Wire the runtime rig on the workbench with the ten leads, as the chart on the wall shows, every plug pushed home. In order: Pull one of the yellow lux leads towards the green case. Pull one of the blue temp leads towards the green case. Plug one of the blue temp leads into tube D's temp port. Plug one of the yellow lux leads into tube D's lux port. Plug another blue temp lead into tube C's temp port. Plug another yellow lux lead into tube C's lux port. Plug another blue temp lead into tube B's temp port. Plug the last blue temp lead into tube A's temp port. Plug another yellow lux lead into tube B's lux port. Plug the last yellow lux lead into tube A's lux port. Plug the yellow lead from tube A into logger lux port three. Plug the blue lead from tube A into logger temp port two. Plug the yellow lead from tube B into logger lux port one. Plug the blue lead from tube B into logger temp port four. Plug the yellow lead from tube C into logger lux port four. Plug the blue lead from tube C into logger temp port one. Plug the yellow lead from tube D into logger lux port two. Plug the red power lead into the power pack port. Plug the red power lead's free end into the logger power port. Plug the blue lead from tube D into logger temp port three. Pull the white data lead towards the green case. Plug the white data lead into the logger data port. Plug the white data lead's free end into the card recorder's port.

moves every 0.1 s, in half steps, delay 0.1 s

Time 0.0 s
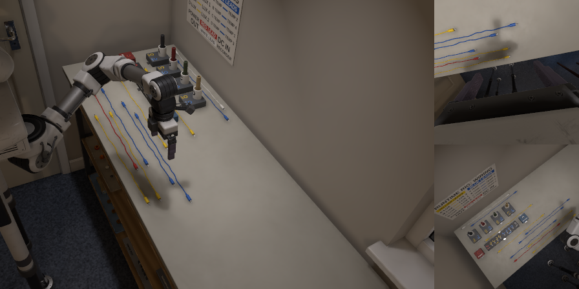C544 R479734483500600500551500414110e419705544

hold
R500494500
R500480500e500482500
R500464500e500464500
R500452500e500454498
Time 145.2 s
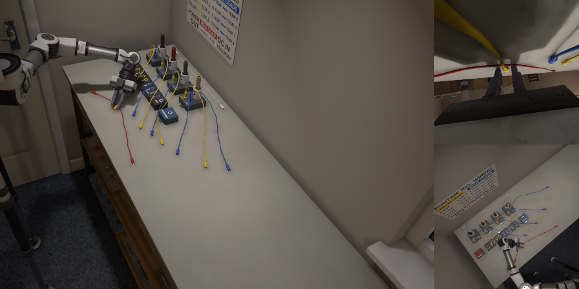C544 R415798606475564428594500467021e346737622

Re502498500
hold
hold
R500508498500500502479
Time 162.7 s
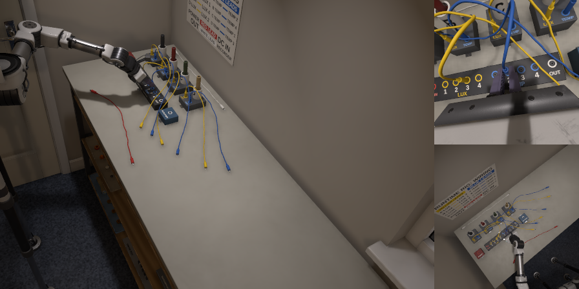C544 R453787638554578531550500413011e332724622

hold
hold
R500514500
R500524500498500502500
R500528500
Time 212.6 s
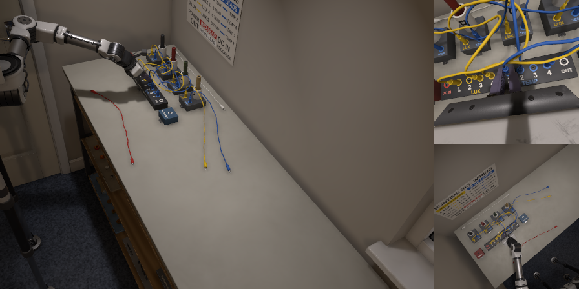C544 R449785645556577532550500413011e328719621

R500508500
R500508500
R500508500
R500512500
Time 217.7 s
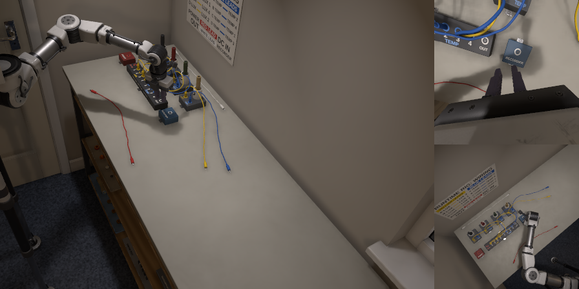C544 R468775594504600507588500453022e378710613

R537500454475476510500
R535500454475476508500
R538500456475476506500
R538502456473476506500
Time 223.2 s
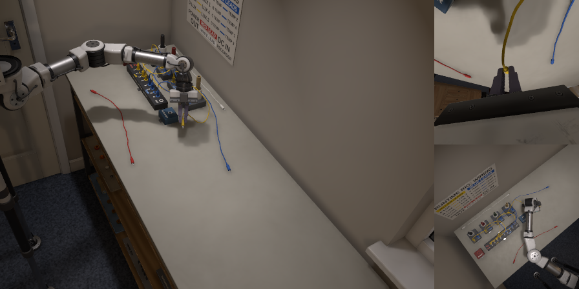C544 R491775563502588453600499504010e400727601

R451496564528526500500e474462518
R453498564528526498500
R455496564528526498500
R453498562528524496500
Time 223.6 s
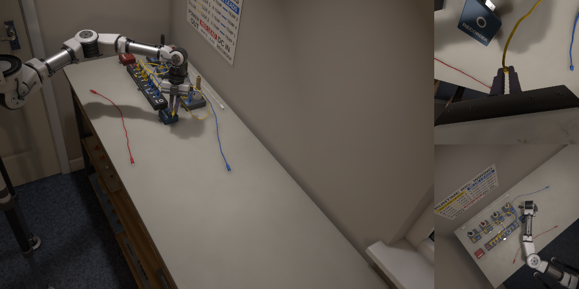C544 R480774577496596473599500484010e394719605

R455498560527524494500e453470525
R455500562527526494500e451468524
R455500562527526492500e445472525
R455502562527524490500e437478526
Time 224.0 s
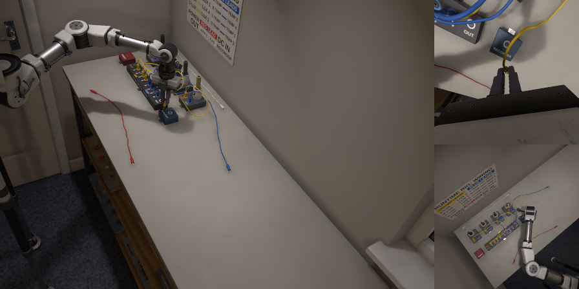C544 R470774591498600494594500465010e384713611

R455500562525524490500e433480524
R453502562524524488500e429482523
R453502564524524486500e422484522
R453502566524524486500e420484518
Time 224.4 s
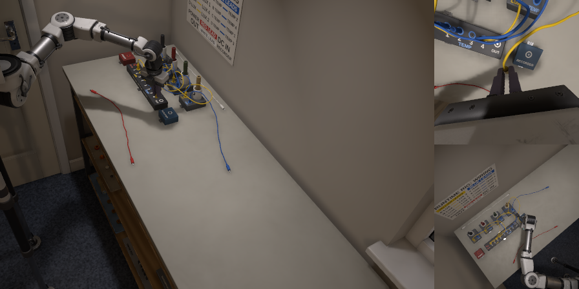C544 R460774604508599513586500449010e370708616

R454502568522524486500e414492517
R454502570522526484500e407498514
R452502572522526483500e401504511
R449502577521524481500e394508506
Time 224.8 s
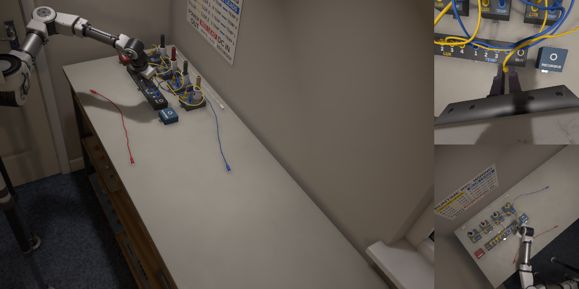C544 R450775619523594526574500433010e351707620

R449502579519524479500e391516501
R448504585517524479500e390524495
R447504589517524479500e393528488
R449504593515522479500e405534484
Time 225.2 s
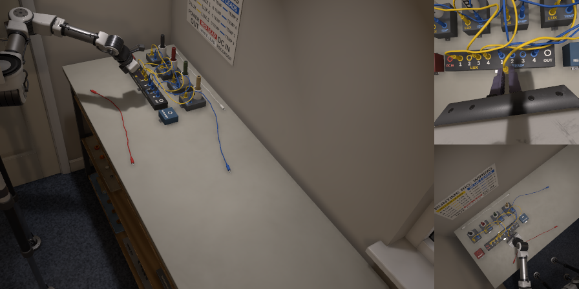C544 R439775637542585532561500421010e328710620

R454504594511518482500e421538484
R463506599508512487500e452532489
R477510599507508491500e481528497
R508518580
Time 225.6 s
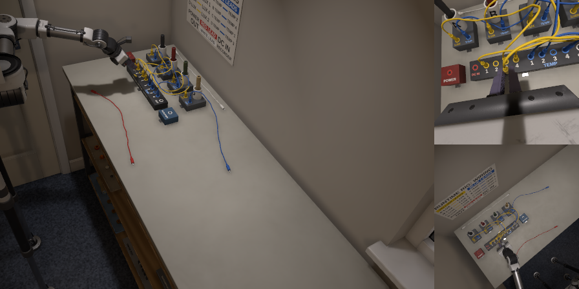C544 R431776658556576533551500414010e311717617

R535524553
R532526525
R516524510
R504514501500500500500
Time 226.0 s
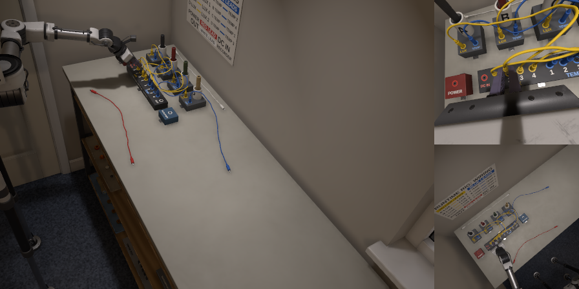C544 R435782668557575533550500413010e317723619

hold
hold
hold
R500506502
R500512502
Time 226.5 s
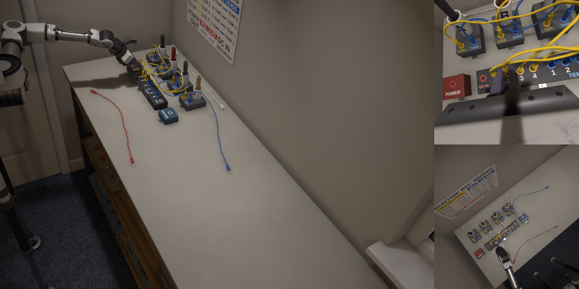C544 R436783668557575533550500413010e317724619

R500512502
R500510500e500500500
R500508500e504498501
R500508500
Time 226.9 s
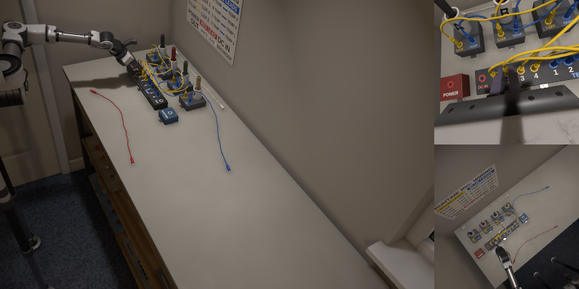C544 R436785669557575533550500413010e318725620

R500510500
R500512500500500500500
hold
hold
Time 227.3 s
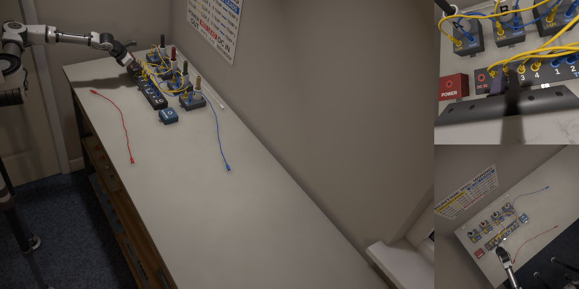C544 R436787669557575533550500413010e318726620

hold
R500514500
R500524500
R500528500
R500530498
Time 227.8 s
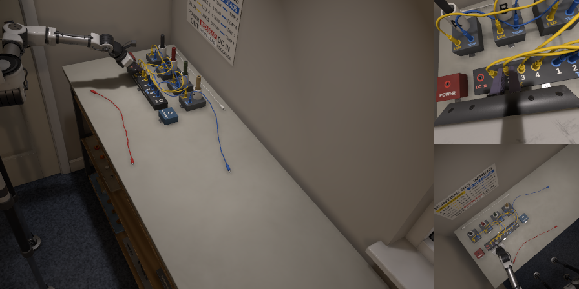C544 R436788669558575533550501413010e318727620

R500530498
hold
R500516500
R500508500
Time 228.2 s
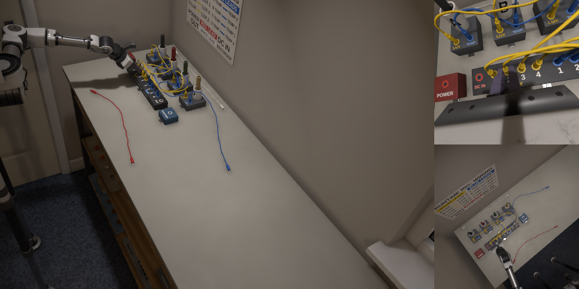C544 R435789669559574534550501413010e317728619

R502504500
R502502500
R502500500
hold
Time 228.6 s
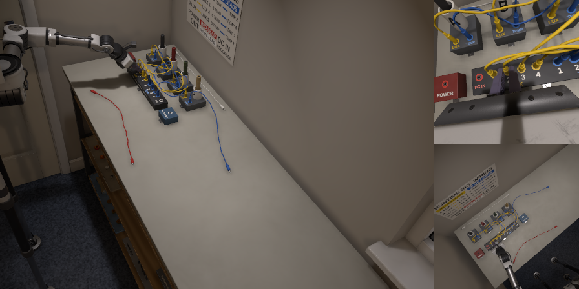C544 R436789669557575533550500413010e318728620

hold
R500500500500500500511
hold
hold
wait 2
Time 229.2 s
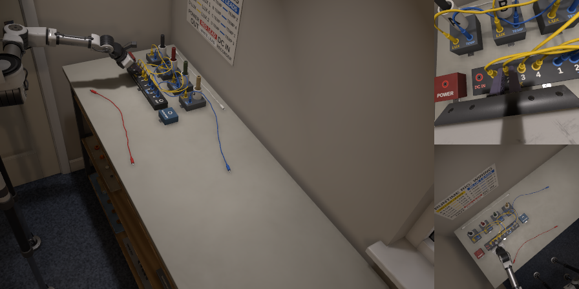C544 R436789669557575533550501413010e318728620

hold
hold
hold
R489484492
R473468484498502502500
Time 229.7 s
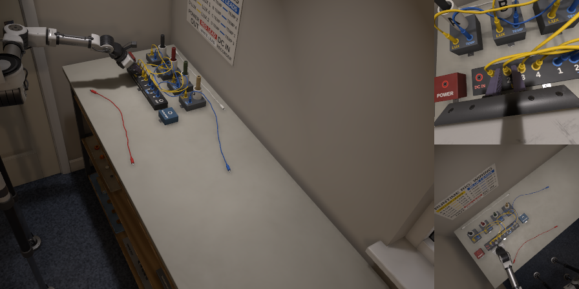C544 R435789669557575533550500413021e318728620

R460454478495506507500e468454489
R456452474492510513500e474444488
R460460476489514522500
R464472477488518526500
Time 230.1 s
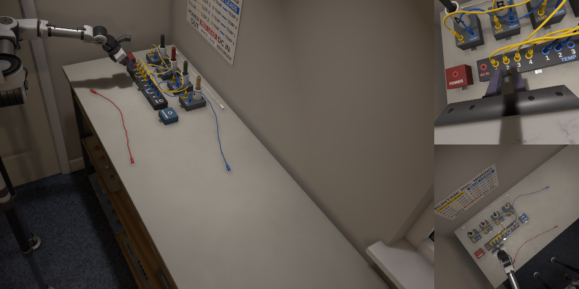C544 R427779664553580527545500411021e312719617

R470484476488520528500
R474494474488520528500
R475500471488520530500
R478502473490520530500e529472504
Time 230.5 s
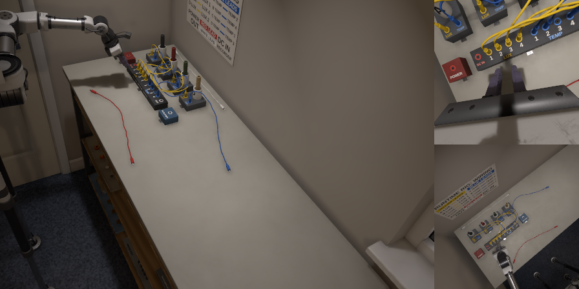C544 R420776658538592513532500405021e313713617

R480502475490520530500
R480502477493518531500
R482502476495518531500
R482504476495520531500
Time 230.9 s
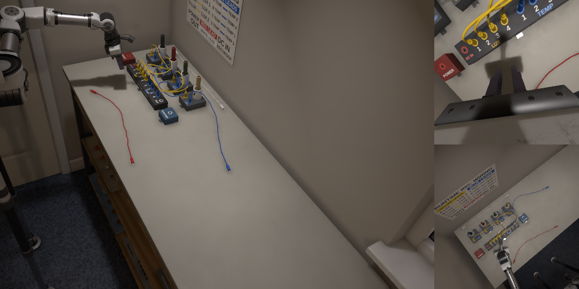C544 R416777653517598504517501402021e320708618

R482504476495520531500
R484504476497520531500e545478501
R486504478499518531500
R484504478501518530500
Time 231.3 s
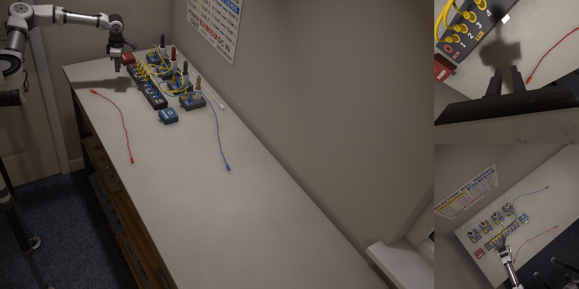C544 R412777648495600500502500400021e329704619

R484504478501520532500
R484504476503520532500
R484506476503518530500
R484506476505518530500
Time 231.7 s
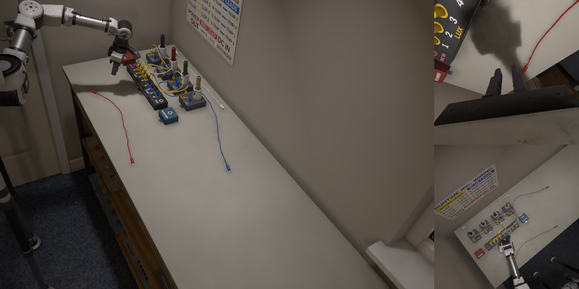C544 R408778643472596504488500401021e338701619

R484506476505520532500e544486495
R484508476507520531500e543486493
R484510474509520529500e540490494
R484510472509518529500
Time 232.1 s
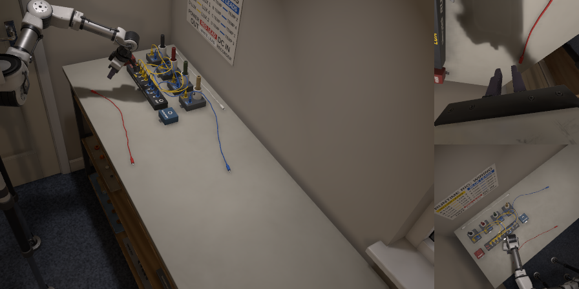C544 R405780638452587514473500404021e347699618

R482510472509518529500
R479514471510520529500
R475520469512520528500
R471526470512518526500
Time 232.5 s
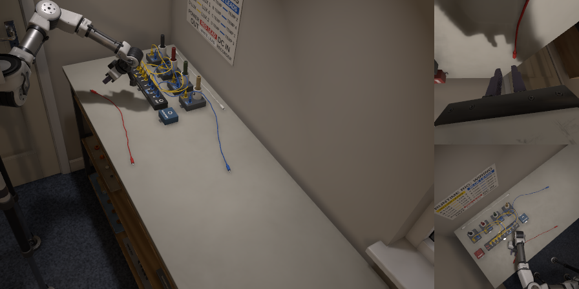C544 R400783632438573528459500409021e355698617

R470534476509512517500
R474536486503506508500e509514503
R485524494
hold
